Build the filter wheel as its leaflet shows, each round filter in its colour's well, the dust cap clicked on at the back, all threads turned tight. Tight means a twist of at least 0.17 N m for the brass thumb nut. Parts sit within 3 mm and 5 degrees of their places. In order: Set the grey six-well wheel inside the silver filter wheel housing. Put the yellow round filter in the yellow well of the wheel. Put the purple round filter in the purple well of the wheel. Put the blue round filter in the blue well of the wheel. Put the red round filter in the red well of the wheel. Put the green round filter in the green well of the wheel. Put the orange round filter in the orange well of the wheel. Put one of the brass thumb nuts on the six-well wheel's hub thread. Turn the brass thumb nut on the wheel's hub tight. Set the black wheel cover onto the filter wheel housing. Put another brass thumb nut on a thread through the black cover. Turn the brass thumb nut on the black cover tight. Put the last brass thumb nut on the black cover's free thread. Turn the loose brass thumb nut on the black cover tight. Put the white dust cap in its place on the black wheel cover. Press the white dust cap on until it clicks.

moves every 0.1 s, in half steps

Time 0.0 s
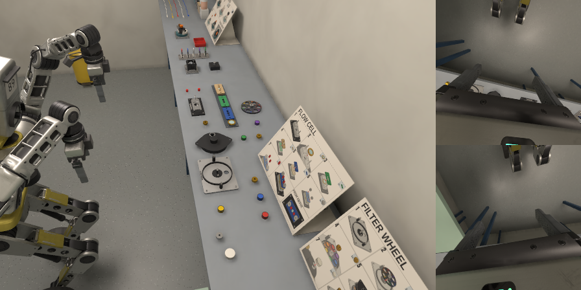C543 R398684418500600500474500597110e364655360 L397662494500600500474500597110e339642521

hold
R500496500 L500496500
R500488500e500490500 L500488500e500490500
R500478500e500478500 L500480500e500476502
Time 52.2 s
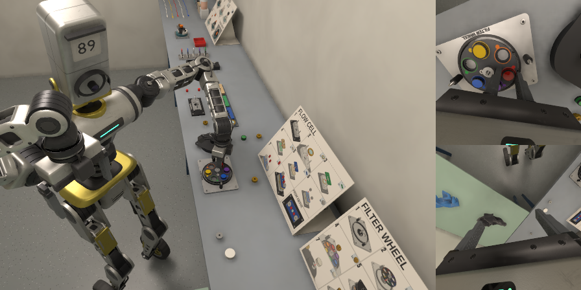C543 R433632351500600500555500583110e367604337 L510740476500600500533500595030e488660540

hold
L500486502500500500510
L500462502
L508444513
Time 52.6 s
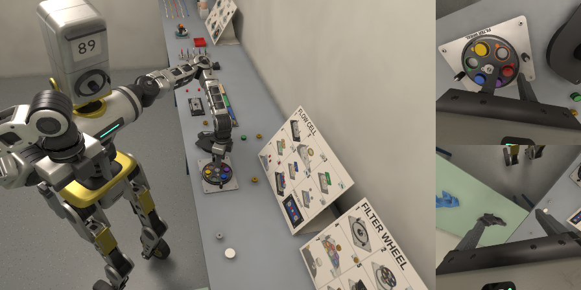C543 R433632351500600500555500583110e367604337 L511734476500600500533500595040e487659540

L525440540
L539456566
L551482582
L556496591
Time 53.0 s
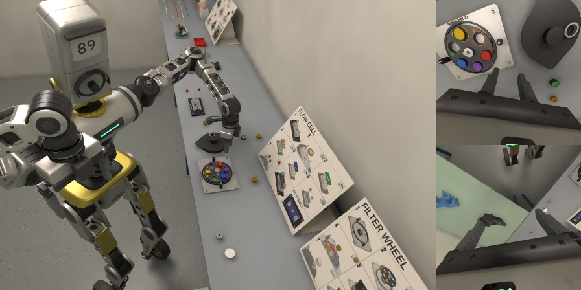C543 R433632351500600500555500583110e367604337 L520727492500600500533500595040e480652547

L555500593e471486520
L555500593e475498517
L555500593e482498510
L554502590
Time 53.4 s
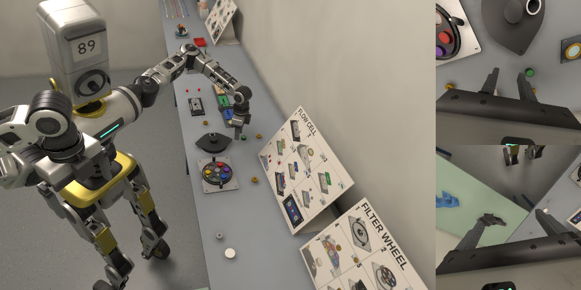C543 R433632351500600500555500583110e367604337 L532727512500600500532500595040e474650550

L552502586
L541512568
L523528540
L510530516
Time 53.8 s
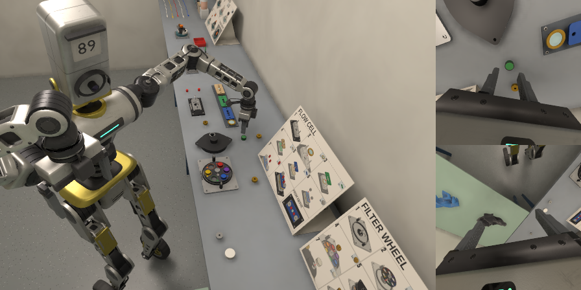C543 R433632351500600500555500583110e367604337 L539731525499600500533500595040e476651549

L503516505
hold
hold
hold
hold
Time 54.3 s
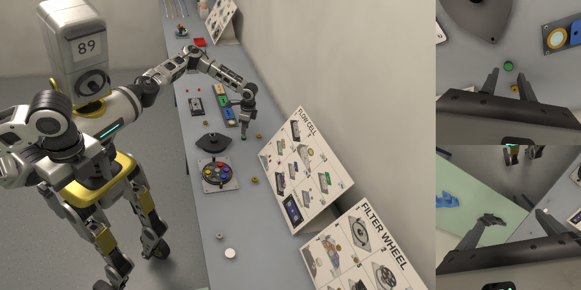C543 R433632351500600500555500583110e367604337 L539732525500600500533500595040e476651549

L500516500
L500534502
L500542500
L500538500
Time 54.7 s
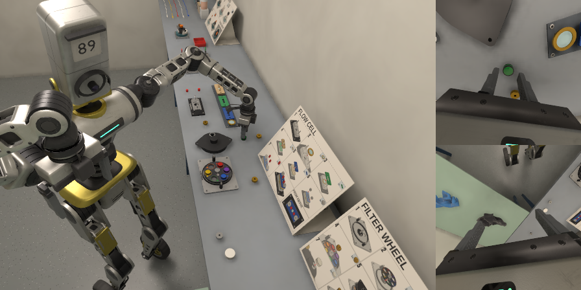C543 R433632351500600500555500583110e367604337 L539739525500600500533500595040e478652547

L500532500
L500524500
hold
L500504500
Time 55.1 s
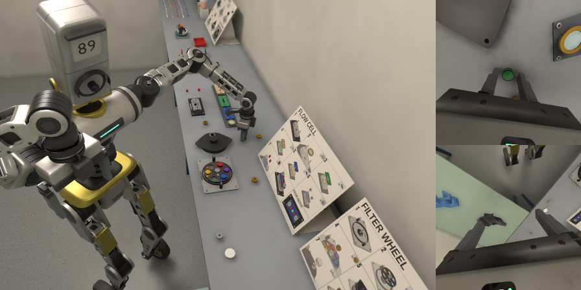C543 R433632351500600500555500583110e367604337 L539743525500600500533500595040e480654546

hold
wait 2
L500500500500500500460
hold
hold
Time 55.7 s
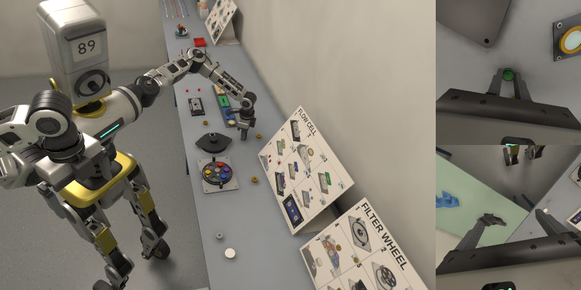C543 R433632351500600500555500583110e367604337 L539743525500600500533500595024e480654546

hold
L500486500
L500466500
L495444493
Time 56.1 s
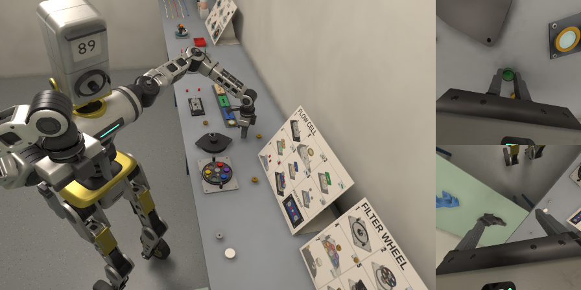C543 R433632351500600500555500583110e367604337 L539738525500600500533500595024e479653547

L489426480
L480430459
L467454435
L459476421
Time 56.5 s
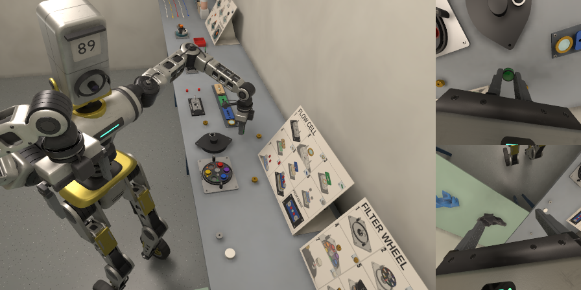C543 R433632351500600500555500583110e367604337 L534726514500600500533499595024e475650549

L456492415
L452500412
L454500411
L454500411
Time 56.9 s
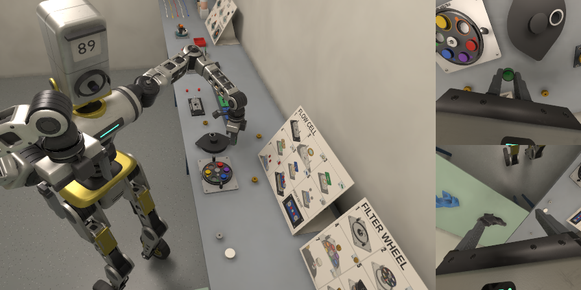C543 R433632351500600500555500583110e367604337 L524725495500600500533499595024e477651548

L452502412
L454500413
L454500413
L454500413
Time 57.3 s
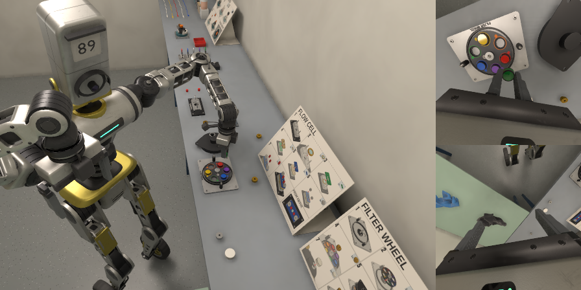C543 R433632351500600500555500583110e367604337 L513725475500600500533500595024e486656542

L454500413e551526451
L457508417
L464524428
L475538452
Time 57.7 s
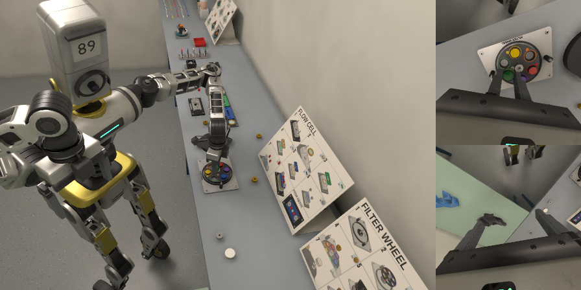C543 R433632350500600500555500583110e367604337 L504729458500600500533500595024e497663530

L489544480
L497534495
hold
hold
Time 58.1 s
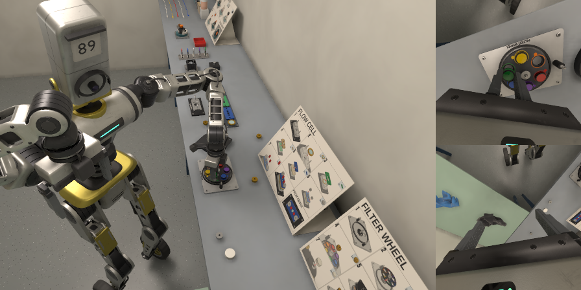C543 R433632351500600500555500583110e367604337 L504734457500600500532500595024e498666527

L502500502
hold
hold
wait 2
L500504500
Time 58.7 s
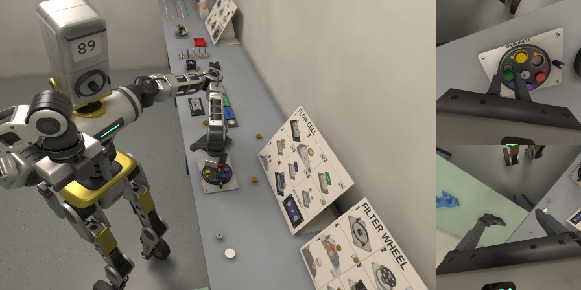C543 R433632351500600500555500583110e367604337 L504734457500600500533500595024e498666527

L500510500
L498514500
L500518500
L500520500
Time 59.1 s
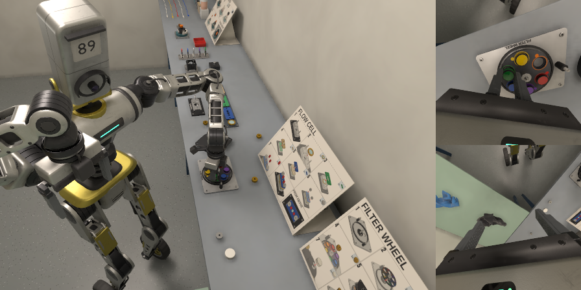C543 R433632351500600500555500583110e367604337 L504738457500600500532500595024e498667527

L500518500
hold
L500502500
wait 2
L500500500500500500510
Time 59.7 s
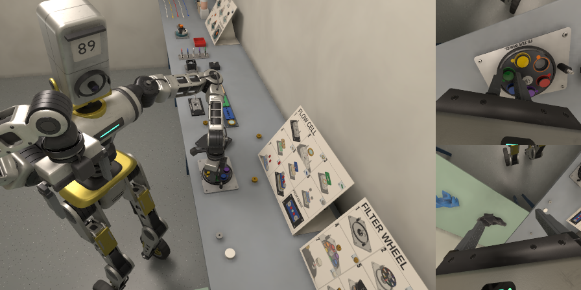C543 R433632351500600500555500583110e367604337 L504740457500600500533500595024e498668527

L500500500500500500506
hold
hold
L500488500500500500510
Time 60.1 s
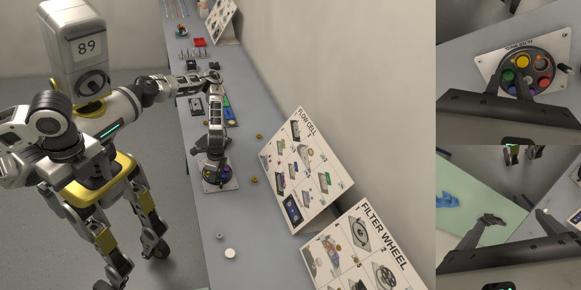C543 R433632351500600500555500583110e367604337 L504740457500600500533500595030e498668527

L502464500
L512446514499500496500
L533440537497500492500
L550454558495500489500
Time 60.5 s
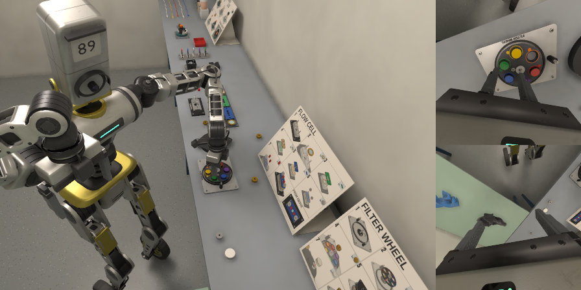C543 R433632351500600500555500583110e367604337 L507729461503600499533500595040e495663532

L562480574496500487500
L569496581494500483500
L573500581494500483500
L571500581494500483500
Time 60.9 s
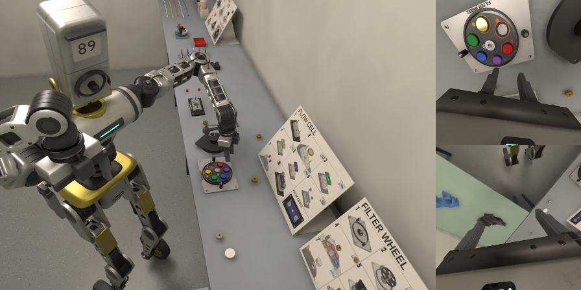C543 R433632351500600500555500583110e367604337 L522727478514599495533500595040e484655544

L571500581494500483500
L571500583494500483500
L573498581494498483500
L576498577496498485500
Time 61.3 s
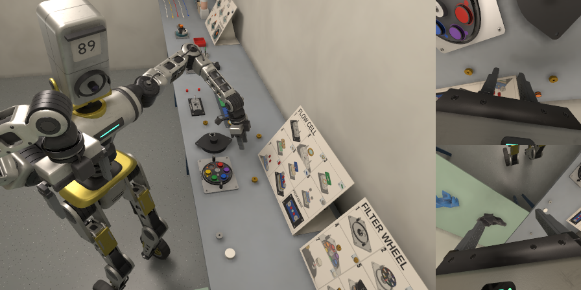C543 R433632351500600500555500583110e367604337 L538726496527596490532501595040e475649549

L578500574496500485500
L583500568496500487500
L588498563497500490500
L594498550497500492500
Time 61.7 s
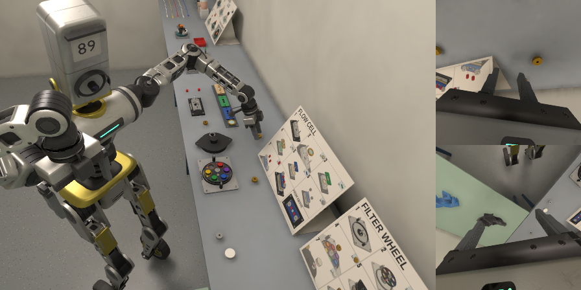C543 R433632351500600500555500583110e367604337 L556726512535593488532500595040e476650549

L600500536499500494500
L601500527501500496500
L600500520
L579510513e556530445
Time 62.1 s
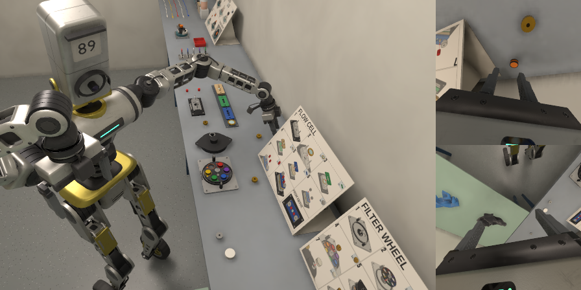C543 R433632351500600500555500583110e367604337 L578726519538592487532500595040e488658540

L546526506
L520526501500500498500
L506516501
L500504500
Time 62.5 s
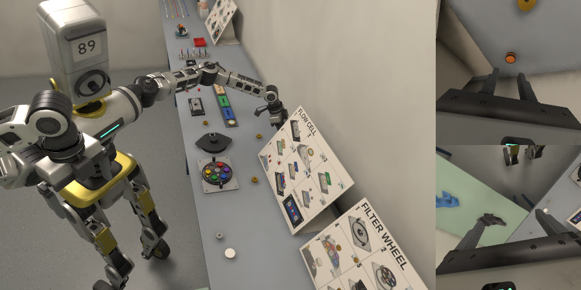C543 R433632351500600500555500583110e367604337 L585731520539591487532500595040e494662534

hold
hold
hold
L502518500
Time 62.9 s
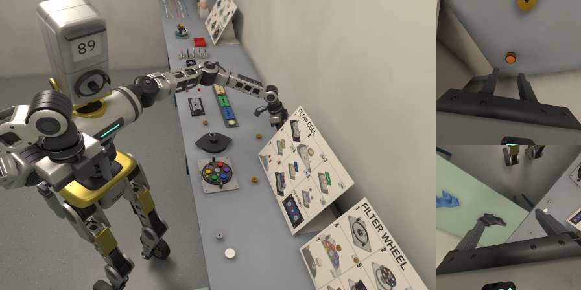C543 R433632351500600500555500583110e367604337 L584731520539591487532500595040e494662534

L502534500
L500542498
L500538500
L498532500
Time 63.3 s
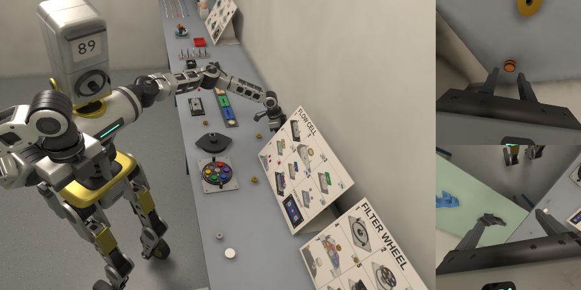C543 R433632351500600500555500583110e367604337 L585739520538591487532500595040e495665531

L500524500
L500514500
hold
hold
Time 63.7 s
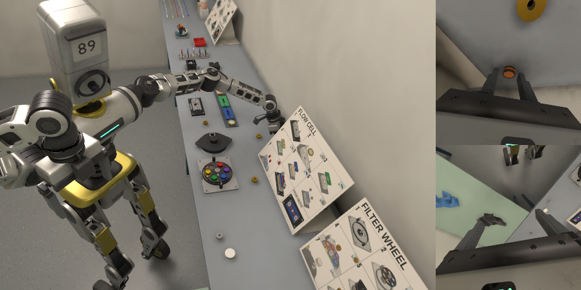C543 R433632351500600500555500583110e367604337 L585742520539591487532500595040e496666530

L500498500500500500460
hold
L500500500
hold
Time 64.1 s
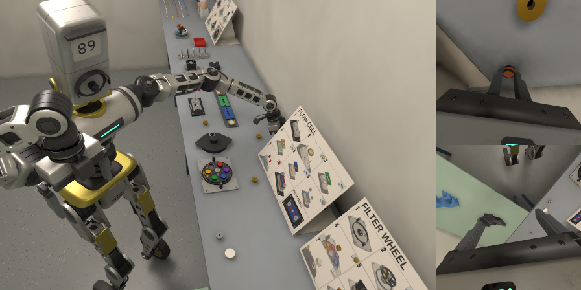C543 R433632351500600500555500583110e367604337 L585742520539591487532500595024e496666530

L500496500
L500476500
L498454500
L492434499
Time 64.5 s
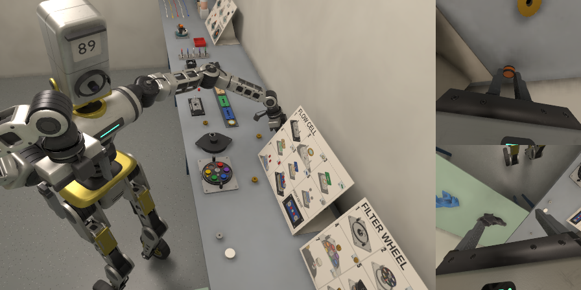C543 R433632351500600500555500583110e367604337 L584735520539591487532500595024e495664532

L480426495
L453444489500502500500
L426468481500506500500
L413486469500516502500
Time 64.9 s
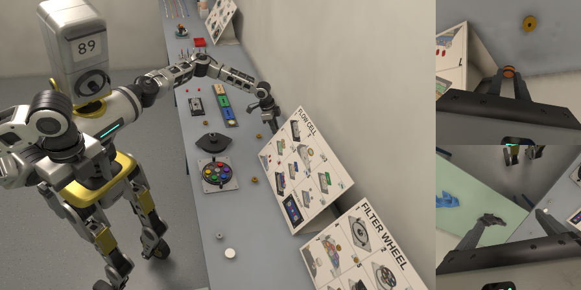C543 R433632351500600500555500583110e367604337 L572724516539591486535499594024e486656542

L409496457498526502500
L408502451498532502500
L408502449500534502500
L413502447500536502500e463484521
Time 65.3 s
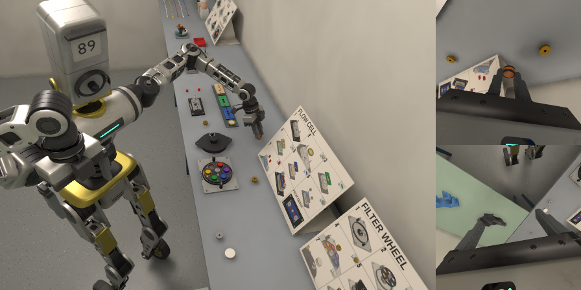C543 R433632351500600500555500583110e367604337 L552724505534591477557500582024e475650549

L417502448500536500500e467492518
L419502448500536500500e470486514
L419502448498536502500e476488511
L419502448500536502500
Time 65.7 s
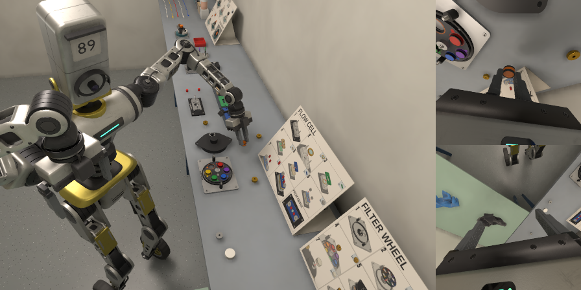C543 R433632351500600500555500583110e367604337 L534724494526591469577500564024e468647552

L421498448500536500500
L418502450500534500500
L418500450500534502500
L418500452500536502500
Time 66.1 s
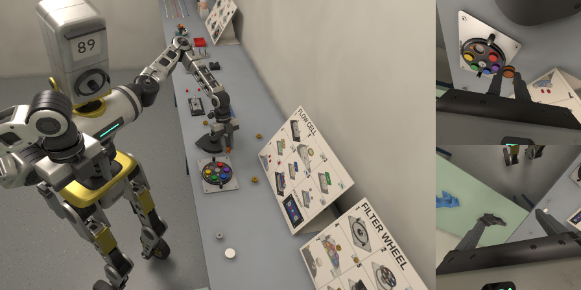C543 R433632351500600500555500583110e367603337 L516724483517591463591500541024e465645554

L420502452498534500500
L426516455500532500500
L437528463500528502500
L463538477500516502500
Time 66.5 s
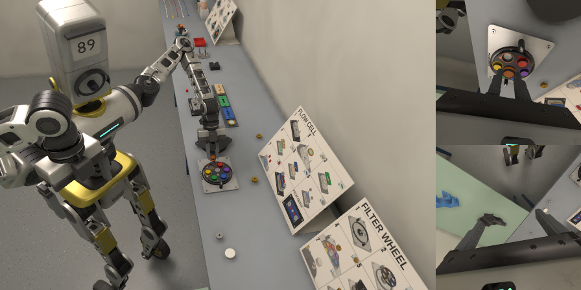C543 R433632351500600500555500583110e367603337 L501729474508591460598500520024e467645553

L487542492
L498528500
hold
hold
hold
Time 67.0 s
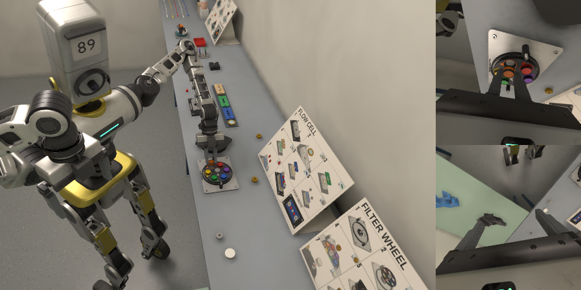C543 R433632351500600500555500583110e367603337 L501733473508591460598500520024e470647551

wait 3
L502504500
L502508498
L500514498
L498518500
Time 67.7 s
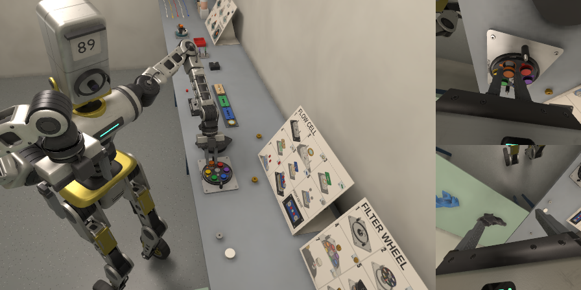C543 R433632351500600500555500583110e367603337 L501735473508591460598500520024e471647551

L500520500
L500518500
hold
L500504500
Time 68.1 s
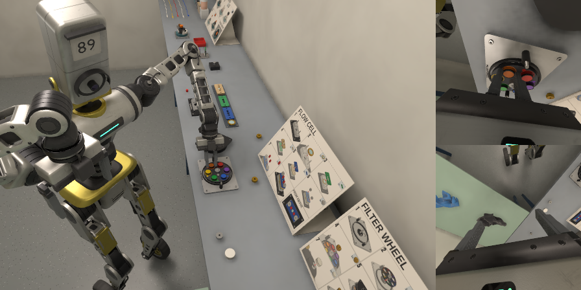C543 R433632351500600500555500583110e367603337 L501739473508591460598500520024e473648550

hold
hold
hold
L500502500500500500510
L500502500500500500506
